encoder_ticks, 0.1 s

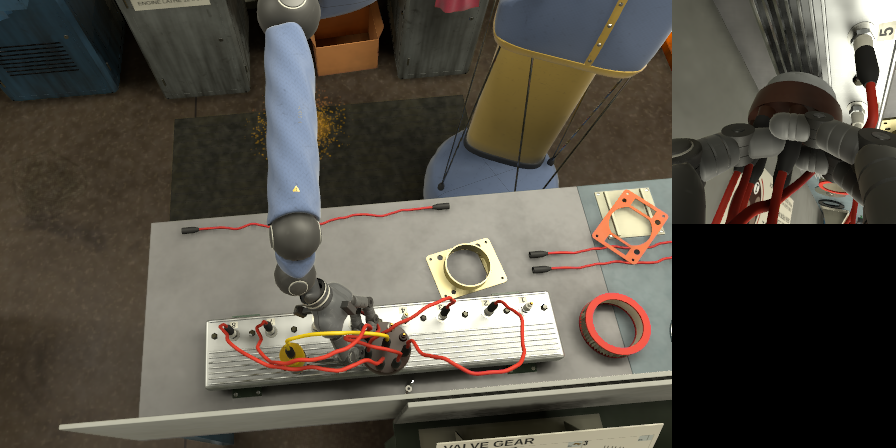R joints 96 39 -110 68 -50 35 -59, 994 -244 188, 10 56 -82, -98 -9 -18, 0, tips 0 -11 158, 15 -2 156, -15 18 161. Torso joints 767. Base. Camera 1238 -183 1350, -38 -17 -91, -34 94 -3
3136,2494,801,2827,1483,2444,1382,0,0,-11,158,15,-2,156,-15,18,161,767,0,0,2048

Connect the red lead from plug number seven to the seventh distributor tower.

3127,2495,800,2830,1493,2431,1379,0,0,11,142,15,-12,148,-15,-7,148,766,0,0,2048
